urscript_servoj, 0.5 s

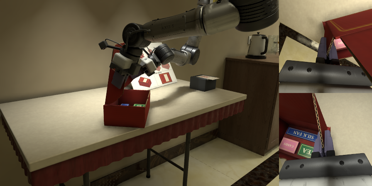R joints 12 5 -49 96 -32 -60 50, 501 12 149, 86 7 -51, 12 -99 6, 2. L joints 51 46 -72 90 58 -55 4, 580 253 167, 35 -21 -91, -64 -77 -7, 2. Torso joints 474. Base. Camera 621 1006 338, -15 -95 -27, -99 15 1
servoj([0.2115, 0.0926, -0.8521, 1.6824, -0.5640, -1.0479, 0.8724]) # right
rq_move(248) # right
servoj([0.8899, 0.7971, -1.2617, 1.5642, 1.0052, -0.9607, 0.0755]) # left
rq_move(248) # left
set_torso([0.474])
set_base([0.000, 0.000, 0.0000])

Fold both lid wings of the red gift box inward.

servoj([0.1538, -0.0912, -0.8481, 1.4578, -1.0798, -1.1340, 1.2953]) # right
rq_move(254) # right
servoj([0.7111, 0.8214, -1.1589, 1.7077, 0.6300, -0.8824, 0.6036]) # left
rq_move(255) # left
